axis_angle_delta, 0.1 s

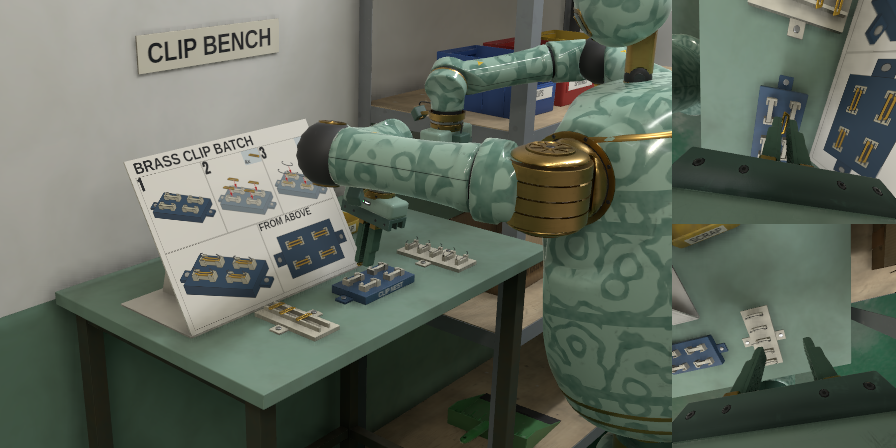R 561 -208 131, 0 -1 -100, 1 -100 1, 52. L 531 64 68, 12 10 -99, 99 -2 12, 9. Base. Camera -453 1203 661, 64 -69 -33, -73 -68 0

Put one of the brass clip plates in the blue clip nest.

right position: 0.0 0.0 0.0
left position: 1.1 -3.7 -0.1; rotation: 0.29 -0.95 -0.11 2.2; gripper: 0.8
